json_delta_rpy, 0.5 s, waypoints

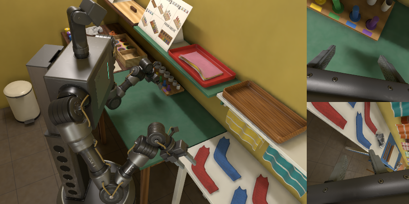R 549 -251 270, 69 -6 -72, 72 -6 69, 50. L 333 509 102, 29 31 -91, 73 -68 0, 102. Base. Camera 435 -893 1155, -6 75 -66, 99 12 5

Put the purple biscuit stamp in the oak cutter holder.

{"right": {"position": {"x": -0.2, "y": 0.1, "z": 0.1}}, "left": {"position": {"x": -36.0, "y": -20.0, "z": 3.1}, "rotation": {"roll": -0.2, "pitch": 0.2, "yaw": 4.0}, "grip": 1.00}}
